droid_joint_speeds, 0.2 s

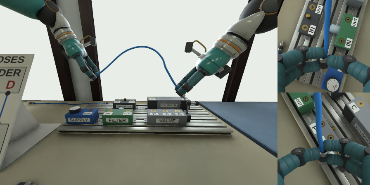R joints 118 74 -114 116 -74 25 -97, 496 -121 146, 30 52 -80, 88 -48 1, 4, tips 0 -13 129, 12 7 130, -12 10 130. L joints 113 67 -103 82 -46 57 -141, 576 180 182, 11 -46 -88, -97 -26 2, 4, tips 0 12 128, 12 -6 130, -12 -11 131. Torso joints 462. Base. Camera 199 1 235, 96 2 -28, 2 -100 0

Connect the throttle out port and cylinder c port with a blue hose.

[0.02, 0.01, -0.01, 0.02, -0.03, -0.01, 0.04, 1.00, 0.000, 0.000, 0.000, 0.000, 0.000, 0.000, 0.000, 0.000, 0.000, 0.01, 0.02, 0.00, 0.03, -0.01, -0.01, 0.01, 1.00, 0.000, 0.000, 0.000, 0.000, 0.000, 0.000, 0.000, 0.000, 0.000, 0.000, -0.110, -0.137, 0.00]
